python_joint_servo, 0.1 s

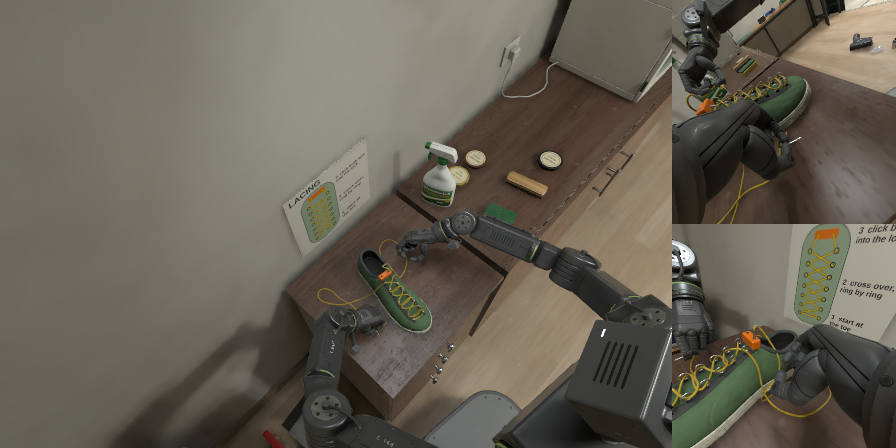R joints 39 27 -40 71 91 -49 -16, 592 -74 107, -16 62 -77, 85 48 21, 5, tips 14 27 91, 15 52 92, 5 37 62, -9 34 55, -18 33 50. L joints 77 33 -113 71 -41 48 101, 501 115 43, -16 -5 -99, 0 100 -5, 0, tips 15 -32 91, 16 -44 92, 5 -37 57, -8 -35 51, -18 -34 46. Torso joints 779. Base. Camera 193 322 1295, 46 -22 -86, -59 -80 -10
right.servo_j([0.681, 0.471, -0.696, 1.238, 1.591, -0.861, -0.281])
right.gripper.move(0.005)
right.move_thumb(0.014, 0.027, 0.091)
right.move_index(0.015, 0.052, 0.092)
right.move_middle(0.005, 0.037, 0.062)
right.move_ring(-0.009, 0.034, 0.055)
right.move_little(-0.018, 0.033, 0.050)
left.servo_j([1.345, 0.583, -1.978, 1.241, -0.709, 0.833, 1.761])
left.gripper.move(0.000)
left.move_thumb(0.015, -0.032, 0.091)
left.move_index(0.016, -0.044, 0.092)
left.move_middle(0.005, -0.037, 0.057)
left.move_ring(-0.008, -0.035, 0.051)
left.move_little(-0.018, -0.034, 0.046)
torso.move(0.779)
base.move(0.000, 0.000, 0.000)

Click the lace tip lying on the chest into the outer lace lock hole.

right.gripper.move(0.004)
right.move_index(0.015, 0.052, 0.091)
right.move_middle(0.005, 0.037, 0.063)
right.move_little(-0.017, 0.032, 0.049)
left.servo_j([1.346, 0.627, -1.878, 1.249, -0.680, 0.914, 1.567])
left.move_thumb(0.015, -0.035, 0.090)
left.move_index(0.017, -0.040, 0.090)
left.move_ring(-0.008, -0.035, 0.050)
